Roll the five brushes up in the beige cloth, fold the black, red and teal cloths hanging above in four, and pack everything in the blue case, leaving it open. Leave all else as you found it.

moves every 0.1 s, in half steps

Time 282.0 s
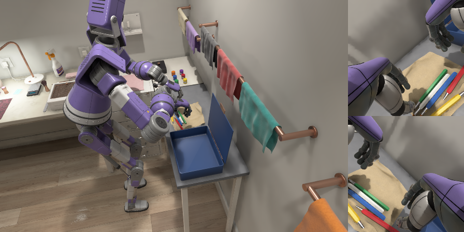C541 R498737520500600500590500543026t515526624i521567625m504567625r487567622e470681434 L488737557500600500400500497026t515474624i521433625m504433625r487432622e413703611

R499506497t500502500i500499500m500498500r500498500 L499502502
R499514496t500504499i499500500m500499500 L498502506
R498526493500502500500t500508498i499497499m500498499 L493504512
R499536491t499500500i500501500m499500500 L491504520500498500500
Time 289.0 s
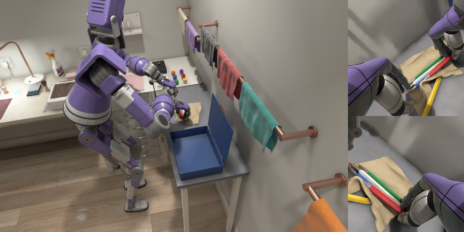C541 R499754535500600500595500532008t515534625i522557626m504556625r487553622e469693452 L480741571500600500400500494026t515474624i521433625m504433625r487432622e401695623

hold
hold
hold
hold
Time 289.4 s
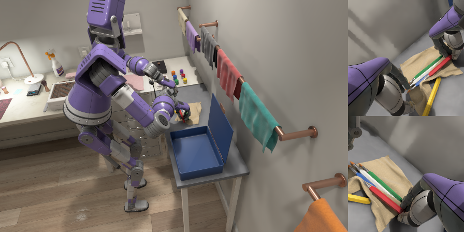C541 R499754535500600500595500532008t515534625i522557626m504556625r487553622e469693452 L480741571500600500400500494026t515474624i521433625m504433625r487432622e401695623

R499500497t501513496i499493498r501498499 L503506499t500496500i500503500m500505500r500505500
Rt501519493i499490496m500495498r501497499 L506512500t500495500i500504500r500506500
R498500495t502524491i499487495m500493497r501496498 L514524503500502500500i500504500m500505500r500506500
R498500493500502500500 L520532503500504500500t500496500i500504500m500503500
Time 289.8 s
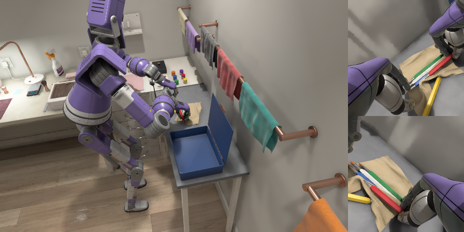C541 R499754534500600500595500532006t516535625i521557626m504555625r488552622e469693451 L482744571500600500400500495017t515469624i521437625m504438625r487438622e401696622

R497502490 L521538501t500499500i500501500m500501500
R497502490500502500500r500498499 L521538501500504500500t501492498i500504499m500503499
R497500490500502500500 L516536502t500499500i500501500m500501500
R497500490 L512534502t500493498i500504499m500502499
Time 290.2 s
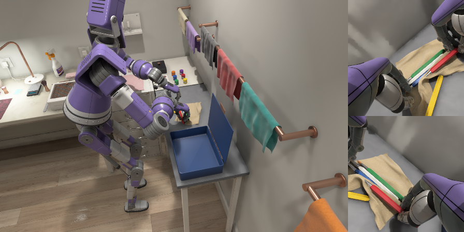C541 R498754532500600500595500531006t516535625i522557626m504555625r488551621e468693450 L486751572500600500400500497009t516465623i521440625m504440625r487440622e403697620

R495502490500502500500 L506530500t499502501i500500501m500499500e504504495
R495502490500502500500 L504526499t500498500i500501500m500501500
R496502488500504500500 L504522499t500504502i500499501m500499501
R498502489 L502520501i500499500
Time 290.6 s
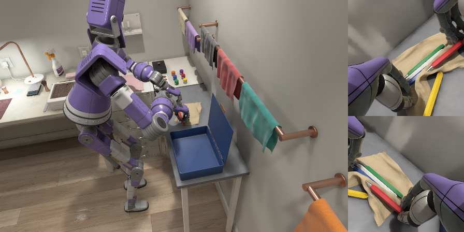C541 R497755530500600500596500529006t516535625i522557626m504555625r488551621e467693448 L487757572500600500400500497008t515464624i521441625m504440625r487440622e404699618

R497502490500502500500 L500516500t500503500
R497500490500502500500 L500514500
R495500490 L500512500
R497500490500502500500 L500508500
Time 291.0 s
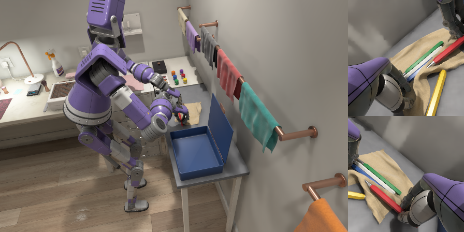C541 R497755528500600500596500528006t516535625i522557626m504555625r488551621e466693446 L487760572500600500400500498012t515467624i521440625m504440625r487440622e404699617

R498502493
R499502497500502500500
R500500500
hold
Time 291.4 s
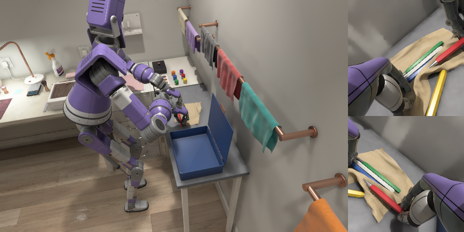C541 R496755527500600500596500527006t516535625i522557626m504555625r488551621e465694446 L487760572500600500400500498012t515467624i521440625m504440625r487440622e404699617

Lt500499501i500499501
Lm500499500
hold
R501500498
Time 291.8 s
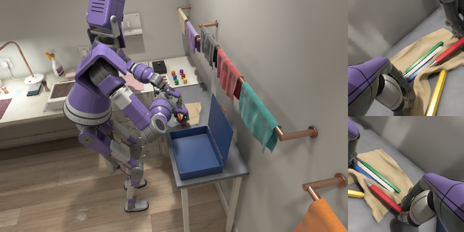C541 R496755527500600500596500527006t516535625i522557626m504555625r488551621e466694446 L487760572500600500400500498011t515466625i521440626m504440625r487440622e404699617

R500502494 Li501499500
R498504489500502500500
R497504486500504500500
R495504483500504500500
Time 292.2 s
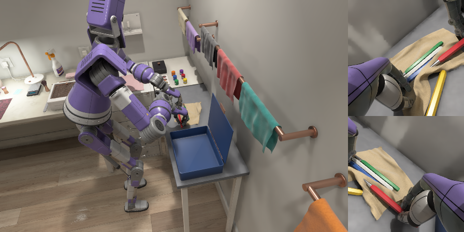C541 R496756525500600500597500525006t516535625i522557626m504555625r488551621e465693444 L487760572500600500400500498012t515466625i522439626m504439625r487440622e404699617

R495506483500504500500 Lt501500499
R495506483500504500500
R495504483500504500500 Lt501501499i499500500
R498504482e498494489 Lt500501500
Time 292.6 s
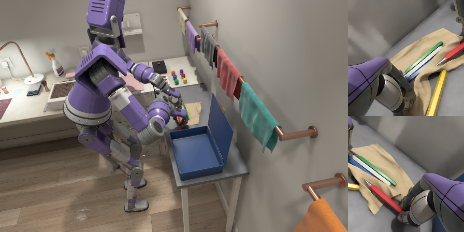C541 R495756522500600500597500523006t516535625i522557626m504555625r488551621e463693442 L487760572500600500400500498011t515466624i521440625m504439625r487440622e404699617

R498504482500502500500e500494489
R499502485500502500500e500494489 Lr500501500
R498502487500502500500 Lt500496499i500503499m500501500r500506500
R501500485 Lt501491497i500505498m500503499
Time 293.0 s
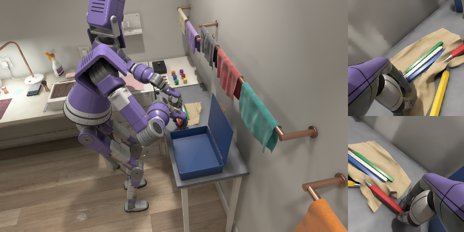C541 R495757519500600500598500521006t516535625i522557626m504555625r488551621e463692439 L487760572501600500400501498012t515467624i521440625m504439625r487440622e404699617

R503500486
R503500486500502500500 Lt500496499m500501500
R500500487 Li500501500
R500500487
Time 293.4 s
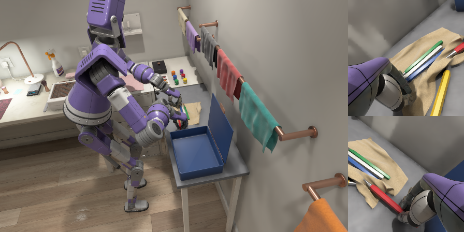C541 R495757516500600500598500520006t516535625i522557626m504555625r488551621e462691437 L487760572500600500400500498000t516459622i521445623m504443624r487445622e404699617

R502500488
R502500490 Lt500502501i500499501
R500500494 Lt500503501r500501500
Lt500504501m500499501
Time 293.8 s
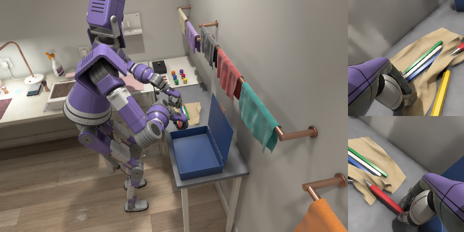C541 R495757514500600500598500520006t516535625i522557626m504555625r488551621e461691435 L487760572500600500400500497002t516461623i521445624m504443624r487446622e404699617

Li500498501
hold
Lt500502501
hold
R498500499
R494500500 Lr500501500
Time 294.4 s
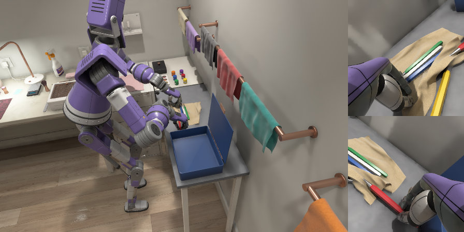C541 R495757514500600500598500520006t516535625i522557626m504555625r488551621e461691435 L487760572500600500400500497005t515463623i521445625m504442625r488446622e404699617

R488500498500498500500
R484500498500496500500
R482500498500496500500
R482500498500496500500
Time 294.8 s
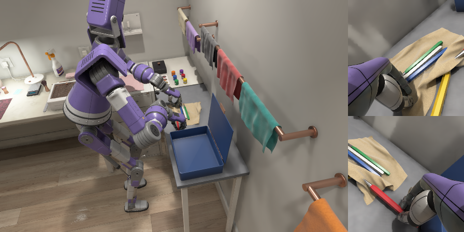C541 R492757513500600500598500522006t516535625i522557626m504555625r488551621e460691434 L487760572500600500400500498005t515463624i521445625m504442625r488447622e404699617

R480500497500494500500
R479502499500494500500
R480502497500496500500
R480500497500496500500
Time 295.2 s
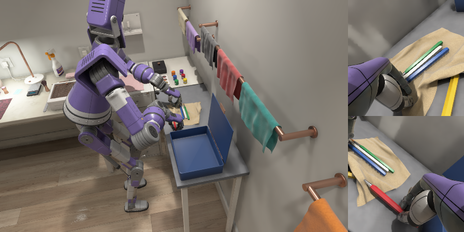C541 R488757513500600500597500526006t516535625i522557626m504555625r488551621e458691433 L487760572500600500400500498005t516463624i521445625m504442625r488447622e404699617

R482500498499496502500e499496496
R481500500499496502500e501496496
R482500498500496500500
R482500498
